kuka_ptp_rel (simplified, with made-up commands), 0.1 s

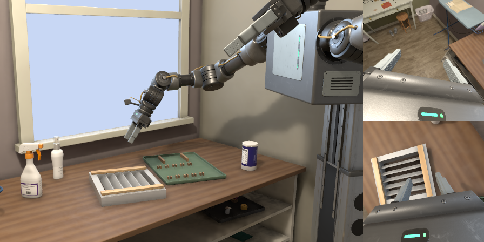R joints 35 54 -34 79 -55 -26 -106, 605 -486 180, 51 8 -86, 15 -99 0, 60. L joints 13 107 15 130 -65 -8 -56, 474 496 610, 79 7 -61, -9 -97 -23, 110. Torso joints 839. Base. Camera 742 1266 630, -20 -96 -21, -98 20 1

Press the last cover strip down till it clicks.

END
